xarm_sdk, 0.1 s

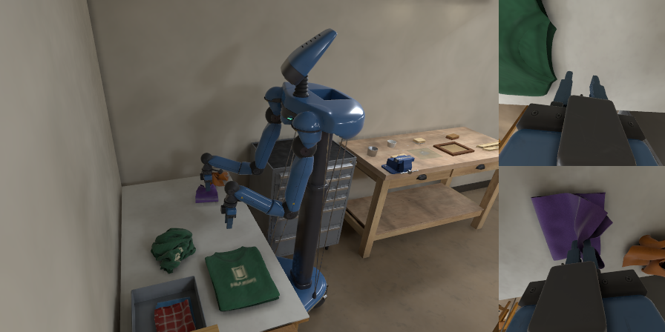R 466 -343 60, 0 0 -100, 0 -100 0, 10. L 416 125 127, 7 -2 -100, 1 -100 2, 35. Base. Camera 666 1447 1206, -23 -85 -48, -97 24 3
right.set_servo_cartesian([466.5, -343.3, 59.5, 179.8, 0.0, 0.1])
right.set_gripper_position(92)
left.set_servo_cartesian([416.5, 124.5, 126.8, 178.7, -4.2, 0.4])
left.set_gripper_position(319)
base.move(0.0, 0.0, 0.0)

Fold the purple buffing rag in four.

right.set_servo_cartesian([466.9, -334.4, 66.2, 180.0, 0.1, 0.1])
right.set_gripper_position(72)
left.set_servo_cartesian([416.6, 124.6, 126.5, 178.7, -4.2, 0.4])
base.move(0.0, -0.1, 0.0)
